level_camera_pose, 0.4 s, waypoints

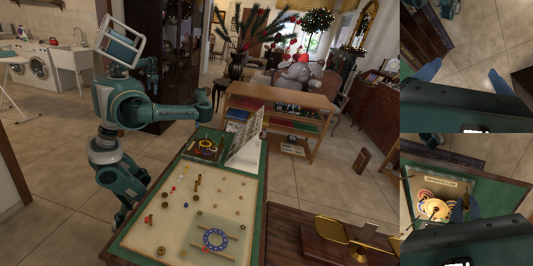R 34 583 1193, -1 100 0, -14 0 99, 15. L -308 472 1482, 0 100 -1, -53 0 84, 110. Base. Camera 714, 4 47 88, 100 -9 0
R508646548499600500486500599015 L423618620500600499447500584110 B500500500

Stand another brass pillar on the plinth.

R509656548500600500486500599000
